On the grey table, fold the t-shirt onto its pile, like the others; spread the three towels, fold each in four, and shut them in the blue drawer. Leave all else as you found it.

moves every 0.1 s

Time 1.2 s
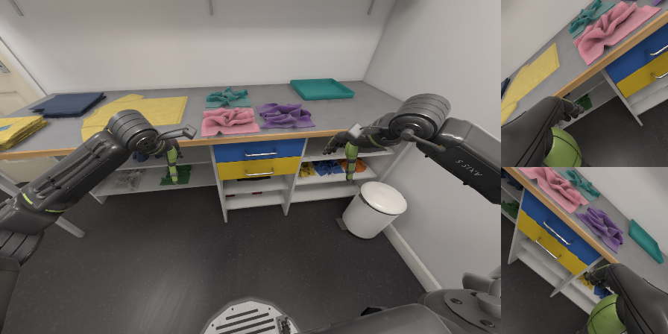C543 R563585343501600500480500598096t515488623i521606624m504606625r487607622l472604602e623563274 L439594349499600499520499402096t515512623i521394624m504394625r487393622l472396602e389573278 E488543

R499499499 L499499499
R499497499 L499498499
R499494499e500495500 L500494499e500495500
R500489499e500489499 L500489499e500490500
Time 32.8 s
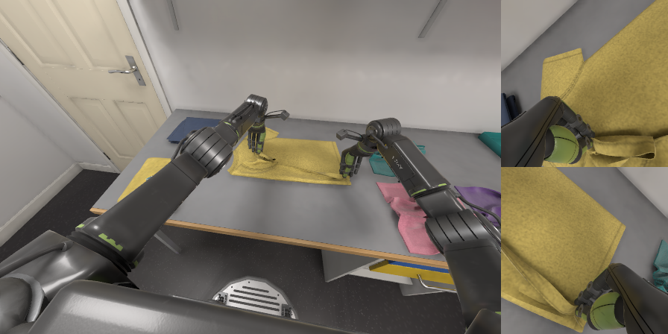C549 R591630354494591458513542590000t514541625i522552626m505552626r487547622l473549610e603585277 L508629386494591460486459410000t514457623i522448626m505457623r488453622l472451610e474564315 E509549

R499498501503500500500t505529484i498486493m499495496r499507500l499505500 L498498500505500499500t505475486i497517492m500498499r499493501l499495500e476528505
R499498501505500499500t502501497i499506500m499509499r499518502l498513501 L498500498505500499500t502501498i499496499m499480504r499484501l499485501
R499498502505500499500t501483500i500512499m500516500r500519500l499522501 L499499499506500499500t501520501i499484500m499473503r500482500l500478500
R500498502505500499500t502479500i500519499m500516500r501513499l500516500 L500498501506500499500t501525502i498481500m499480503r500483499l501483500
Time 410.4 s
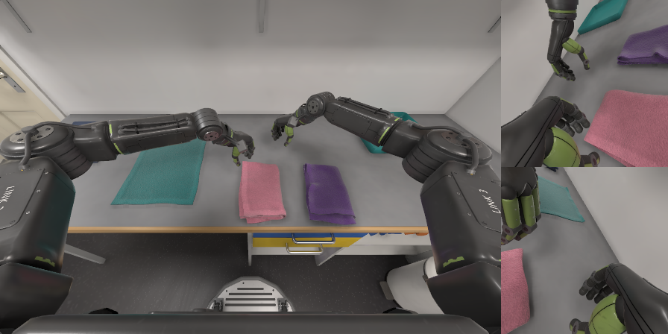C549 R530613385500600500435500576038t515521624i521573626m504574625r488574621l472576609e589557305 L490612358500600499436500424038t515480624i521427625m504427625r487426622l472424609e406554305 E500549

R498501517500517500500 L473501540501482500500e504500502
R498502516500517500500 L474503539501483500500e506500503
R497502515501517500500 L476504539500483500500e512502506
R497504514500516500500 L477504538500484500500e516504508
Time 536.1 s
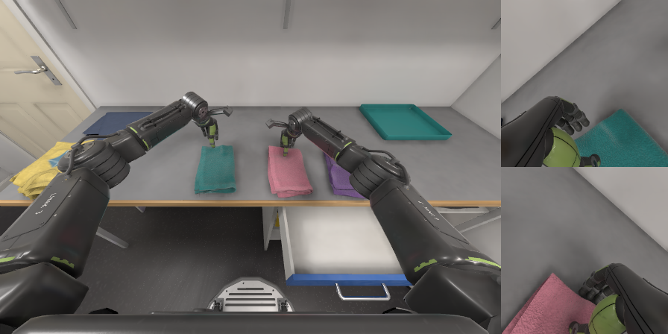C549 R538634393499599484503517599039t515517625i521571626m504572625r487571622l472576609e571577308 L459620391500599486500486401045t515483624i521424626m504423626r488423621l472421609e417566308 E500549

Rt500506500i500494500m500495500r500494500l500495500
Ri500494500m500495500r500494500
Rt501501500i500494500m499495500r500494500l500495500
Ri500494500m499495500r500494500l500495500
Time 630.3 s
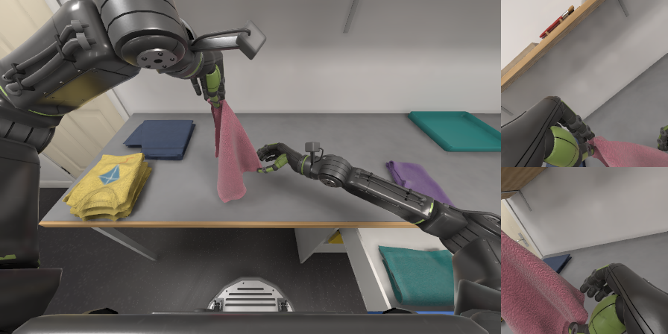C549 R506602343413550500496492600047t515516624i521578625m504578625r488578622l472580609e611586276 L480547342502595530491530405003t512466625i521450626m504448627r487451623l472451609e405536303 E500549

hold
hold
hold
hold
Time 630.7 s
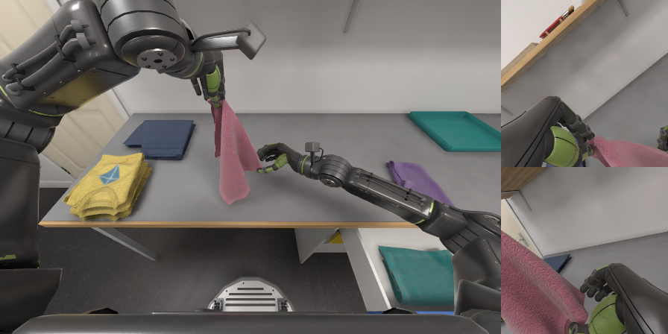C549 R506602343413550500496492600047t515516624i521578625m504578625r488578622l472580609e611586276 L480547342502595530491530405003t512466625i521450626m504448627r487451623l472451609e405536303 E500549

hold
hold
hold
hold
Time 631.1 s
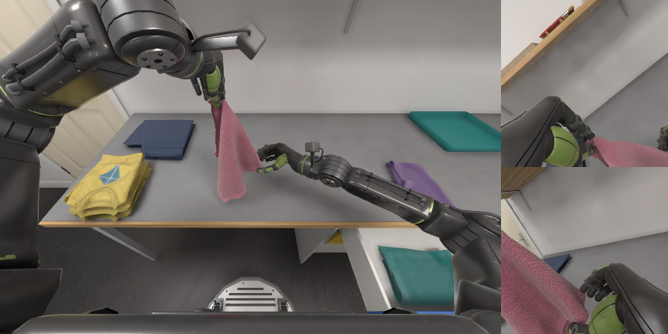C549 R506602343413550500496492600047t515516624i521578625m504578625r488578622l472580609e611586276 L480547342502595530491530405003t512466625i521450626m504448627r487451623l472451609e405536303 E500549

hold
hold
hold
hold
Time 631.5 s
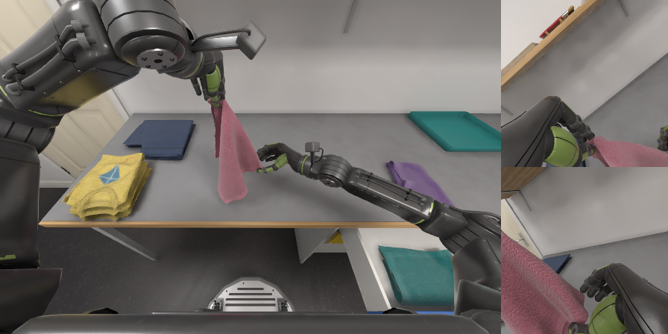C549 R506602343413550500496492600047t515516624i521578625m504578625r488578622l472580609e611586276 L480547342502595530491530405003t512466625i521450626m504448627r487451623l472451609e405536303 E500549

hold
hold
hold
hold
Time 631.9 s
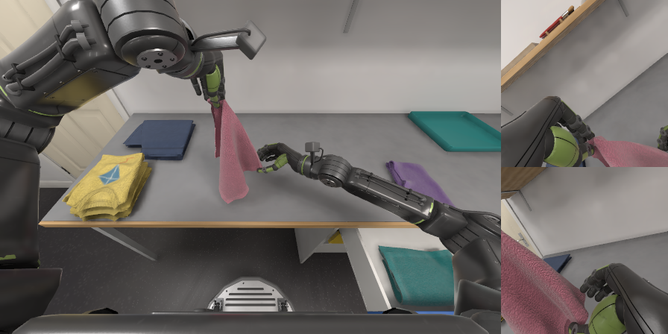C549 R506602343413550500496492600047t515516624i521578625m504578625r488578622l472580609e611586276 L480547342502595530491530405003t512466625i521450626m504448627r487451623l472451609e405536303 E500549

hold
hold
hold
hold
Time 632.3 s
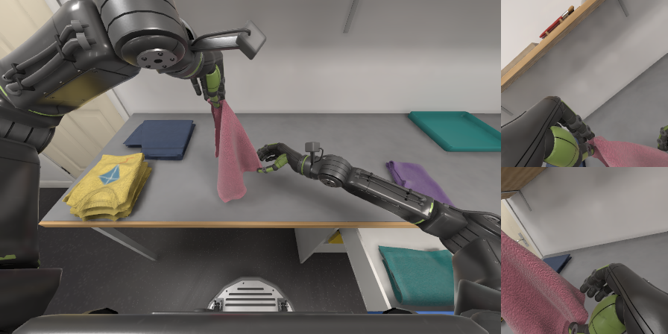C549 R506602343413550500496492600047t515516624i521578625m504578625r488578622l472580609e611586276 L480547342502595530491530405003t512466625i521450626m504448627r487451623l472451609e405536303 E500549

hold
hold
hold
hold
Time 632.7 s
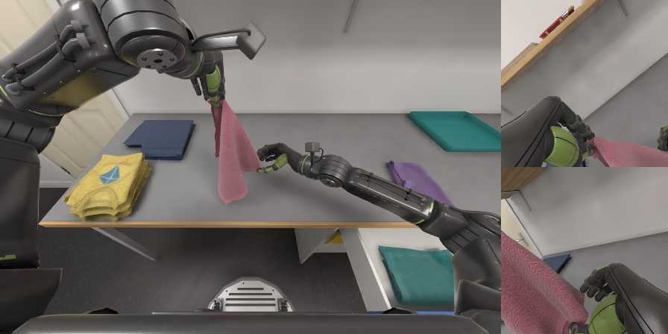C549 R506602343413550500496492600047t515516624i521578625m504578625r488578622l472580609e611586276 L480547342502595530491530405003t512466625i521450626m504448627r487451623l472451609e405536303 E500549

hold
hold
hold
hold
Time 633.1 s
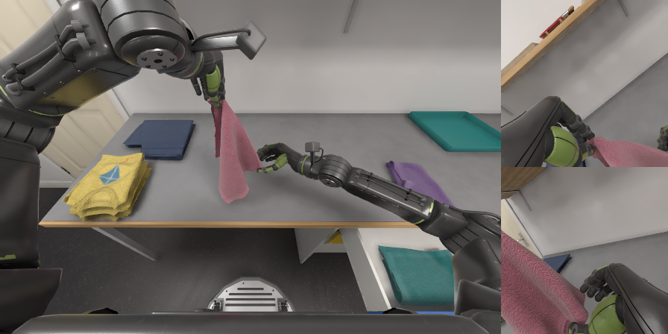C549 R506602343413550500496492600047t515516624i521578625m504578625r488578622l472580609e611586276 L480547342502595530491530405003t512466625i521450626m504448627r487451623l472451609e405536303 E500549

hold
hold
hold
hold
